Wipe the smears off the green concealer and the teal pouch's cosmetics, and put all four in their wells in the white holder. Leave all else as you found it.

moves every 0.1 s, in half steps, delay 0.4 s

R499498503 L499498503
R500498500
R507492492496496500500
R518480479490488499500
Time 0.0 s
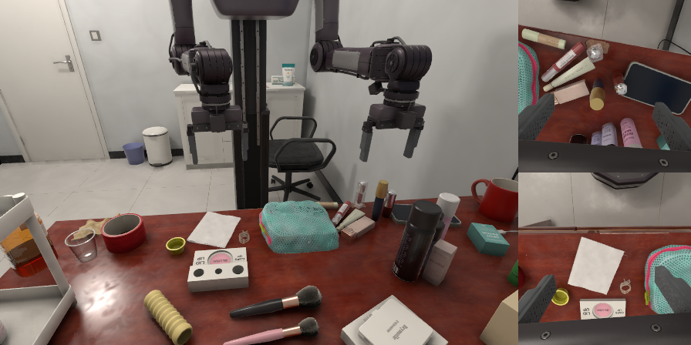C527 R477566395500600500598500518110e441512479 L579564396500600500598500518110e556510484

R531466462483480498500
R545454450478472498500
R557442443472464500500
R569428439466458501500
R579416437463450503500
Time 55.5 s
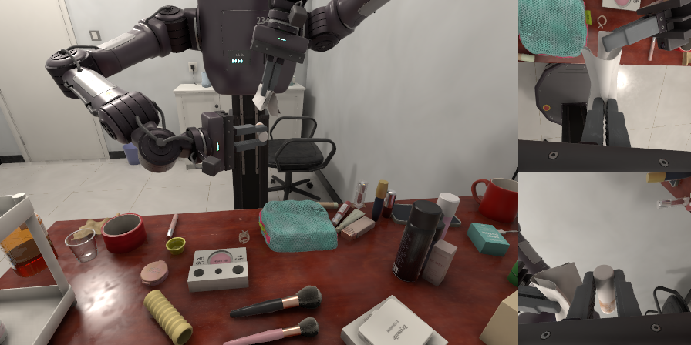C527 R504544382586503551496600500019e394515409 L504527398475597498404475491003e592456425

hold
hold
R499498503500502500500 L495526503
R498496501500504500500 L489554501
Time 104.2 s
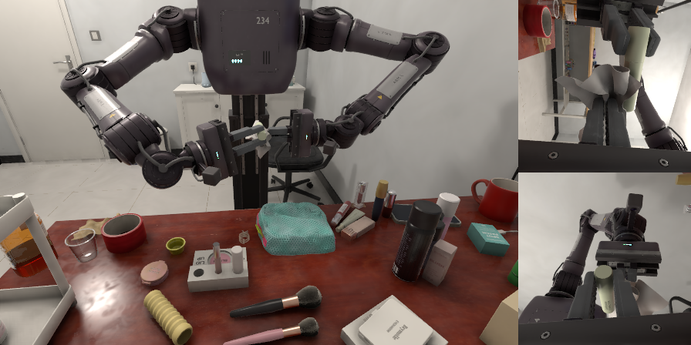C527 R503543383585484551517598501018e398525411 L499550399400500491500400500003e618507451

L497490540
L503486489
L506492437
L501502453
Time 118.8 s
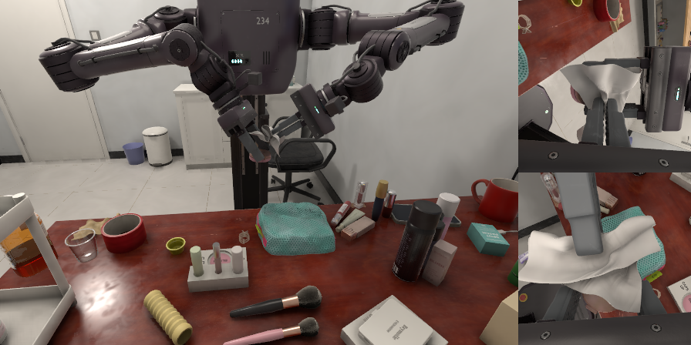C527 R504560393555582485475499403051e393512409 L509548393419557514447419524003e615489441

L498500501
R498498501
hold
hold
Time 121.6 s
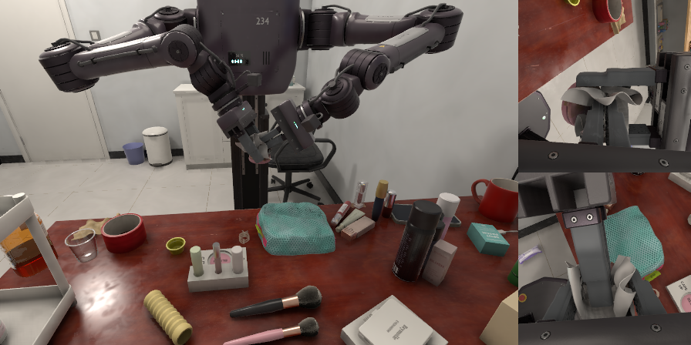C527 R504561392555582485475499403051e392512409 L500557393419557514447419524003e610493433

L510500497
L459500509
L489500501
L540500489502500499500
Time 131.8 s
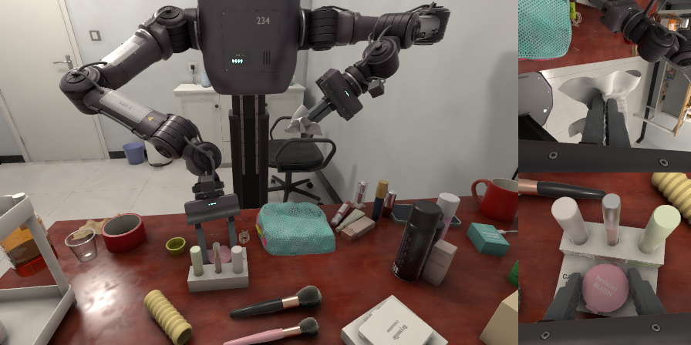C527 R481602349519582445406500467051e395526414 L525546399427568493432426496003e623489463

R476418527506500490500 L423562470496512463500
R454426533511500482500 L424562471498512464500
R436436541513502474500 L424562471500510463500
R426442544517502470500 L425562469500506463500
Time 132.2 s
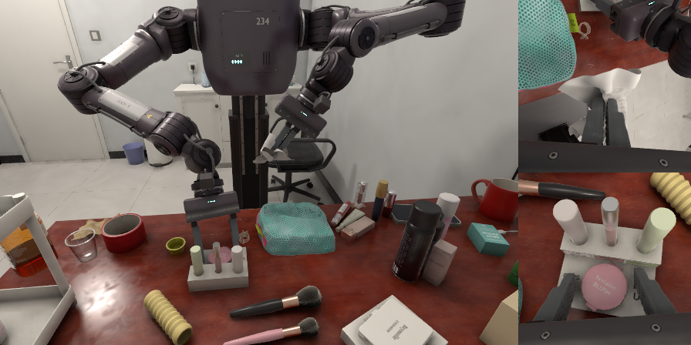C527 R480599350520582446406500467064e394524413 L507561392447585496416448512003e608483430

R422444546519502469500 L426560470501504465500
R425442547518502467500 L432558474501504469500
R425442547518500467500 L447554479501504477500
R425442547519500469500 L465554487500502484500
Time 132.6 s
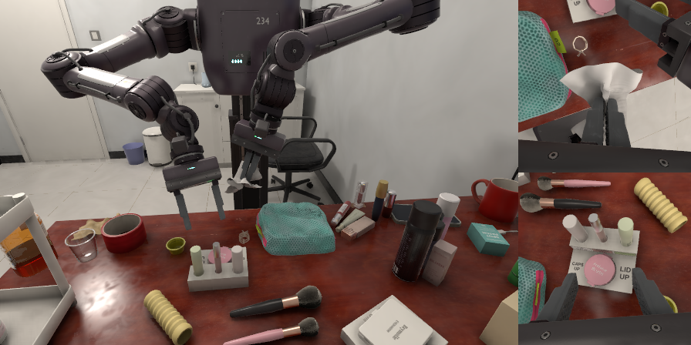C527 R474584356528582450406511467060e381515422 L492573386469595498407470520003e576482407

R427440546522502469500 L485552494500500491500e433528508
R431444541520500470500e487440579 L497550499e463528504
R459466525511500482500 L503550501
L502548503500500500540
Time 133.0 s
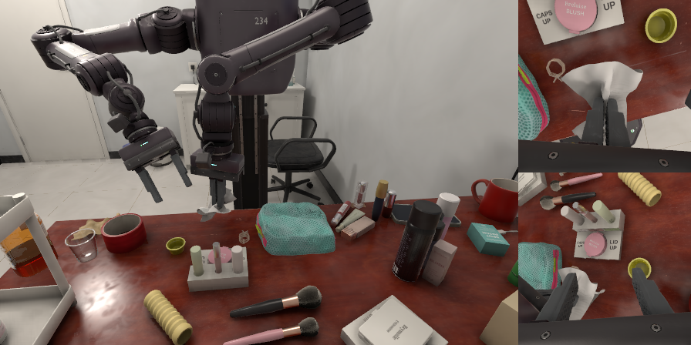C527 R454570367549578461413542473060e366500444 L475589379495600500403496524003e542488402

R503498501 L502526499500500500540
L501508502500500500540
L502498503498500501540
L502498503498500501540
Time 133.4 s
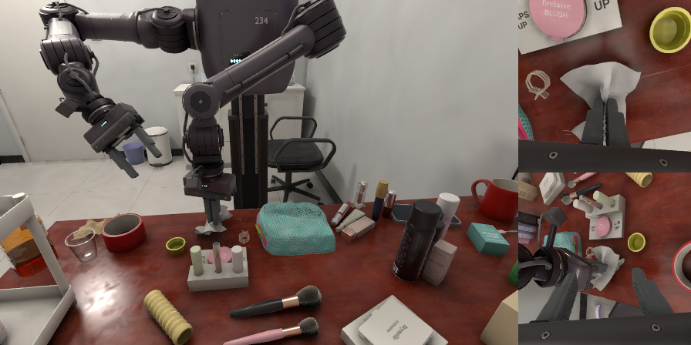C527 R440559376564571470423561480060e362487461 L473601378500600501403500524003e533495403

hold
R501498502 L501498502
hold
hold
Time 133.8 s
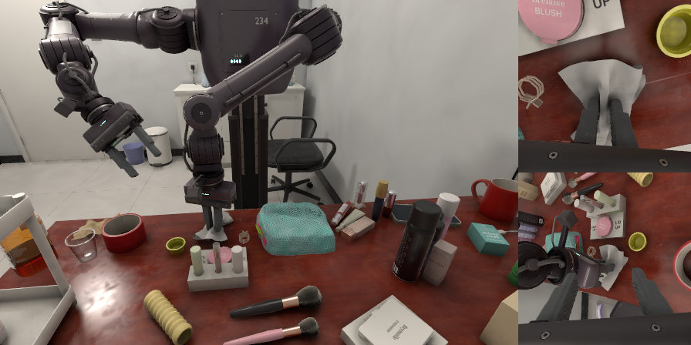C527 R440559375564571471423561480060e362487461 L473604378500600500403500524020e532497404

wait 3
R505500502 L505498502
hold
L503498501
hold
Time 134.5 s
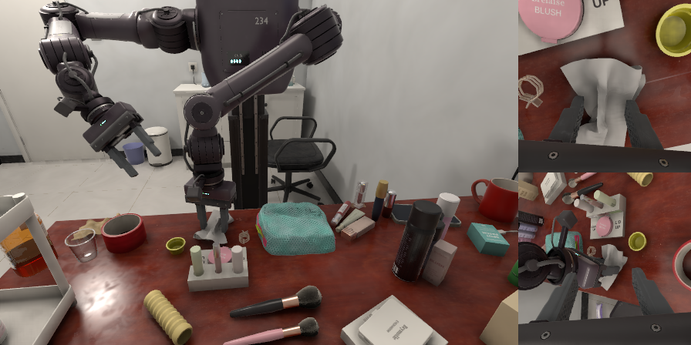C527 R440559376564571471423561480060e362487461 L472604378500600500403500524045e532497404

hold
L502466503
L504434503500500500515
L510422506497500504500
L515426515495500507500
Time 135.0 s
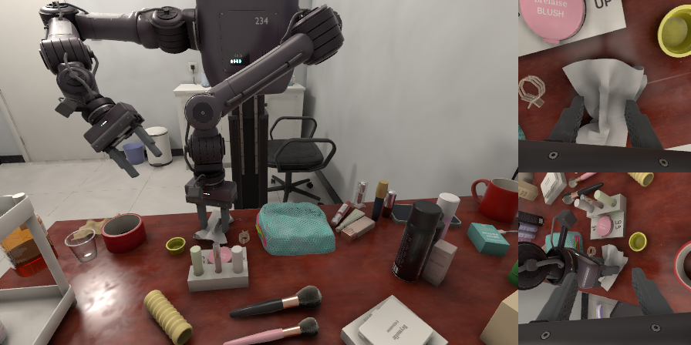C527 R440559375564571471423561480060e362487461 L473604377500600500403500524045e532497404

L527428519489500513500
L535428526486502519500
L541426532485502522500
L541432532485500522500e603464520
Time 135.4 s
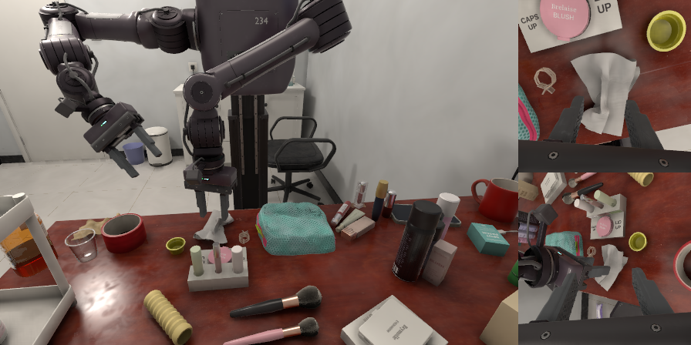C527 R440559375564571471423561480060e362487461 L473593378499600499403499524048e537490403

L525458520490500515500
R499498503 L508486509
hold
hold
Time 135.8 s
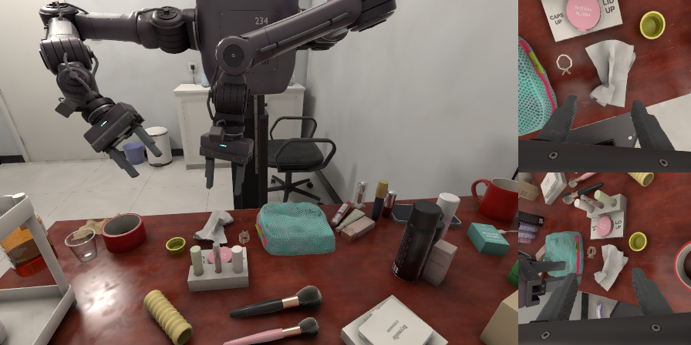C527 R440559375564571471423561480060e362487461 L481577383485598489404488525060e559480403

hold
hold
hold
L504500503
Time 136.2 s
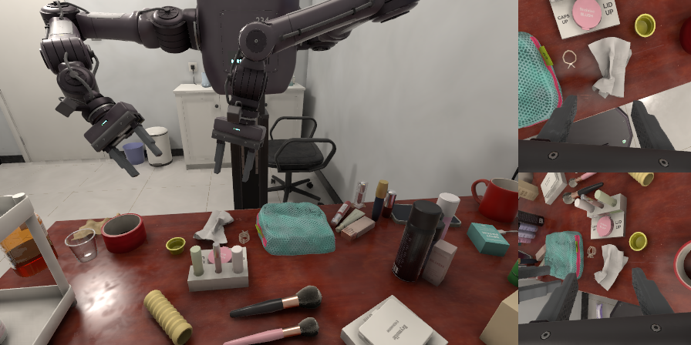C527 R440559376564571471423561480060e362487461 L484571385479597485405483526060e567477405

hold
hold
hold
hold
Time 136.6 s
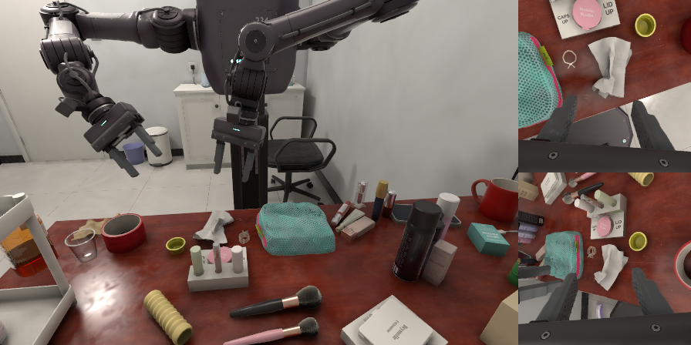C527 R440559376564571471423561480060e362487461 L484571385479597485405483526060e567477405

hold
hold
hold
hold
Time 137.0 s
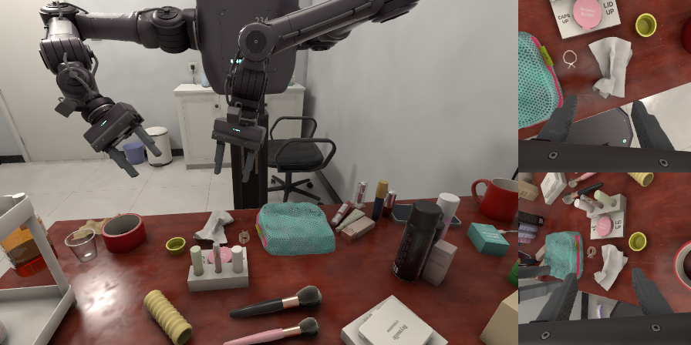C527 R440559375564571471423561480060e362487461 L484572385479597485405483526060e567477405

hold
hold
hold
hold
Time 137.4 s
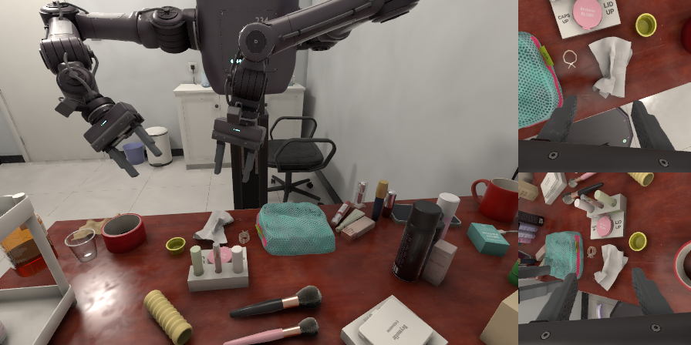C527 R440559376564571471423561480060e362487461 L484572385479597485405483526060e567477405

done
